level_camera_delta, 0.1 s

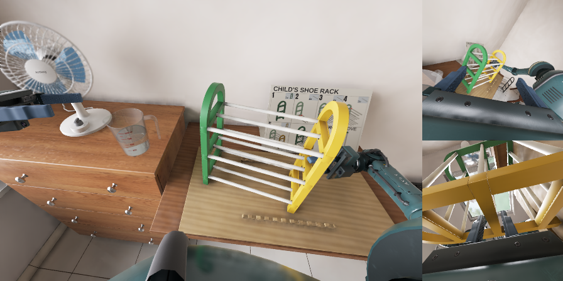R 310 413 340, -100 -1 -8, -1 100 0, 36. L -301 173 301, 97 7 24, 25 -29 -92, 110. Base. Camera 582, 0 67 74, 100 0 0

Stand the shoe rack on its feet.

R500500500500500500514 L500500500 B500500500
